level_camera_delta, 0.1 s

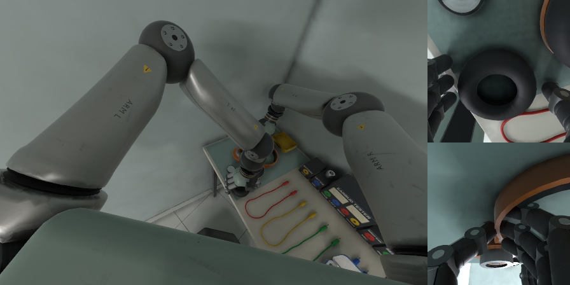R 212 598 451, -34 89 -30, 65 0 -76, 0, tips 0 -10 144, 23 11 143, 0 6 147, -23 9 146. L 118 606 228, -1 100 -1, 100 1 1, 96, tips 0 57 145, 23 -56 147, 0 -57 147, -23 -56 147. Base. Camera 625, 0 79 61, 100 0 0

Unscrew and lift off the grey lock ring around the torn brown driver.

R500500500500500500501t500520489i500492496m500483491r500488495 L500492501500500500501t500500500i500500500m500500500r500500500 B500500500
